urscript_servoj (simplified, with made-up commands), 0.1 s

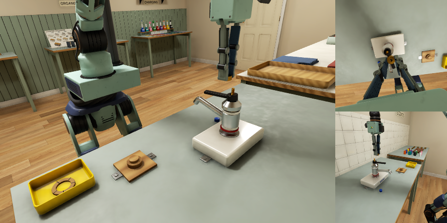R joints 7 36 34 77 -20 73 -158, 572 141 232, 0 0 -100, 11 -99 0, 24. Torso joints 384. Base. Camera 862 -307 374, -70 57 -44, 65 75 -6
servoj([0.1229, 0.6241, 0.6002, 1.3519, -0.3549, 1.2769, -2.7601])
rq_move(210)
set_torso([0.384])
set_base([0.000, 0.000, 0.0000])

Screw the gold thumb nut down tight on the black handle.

servoj([0.1245, 0.6797, 0.6497, 1.3016, -0.4056, 1.2837, -2.9876])
rq_move(227)
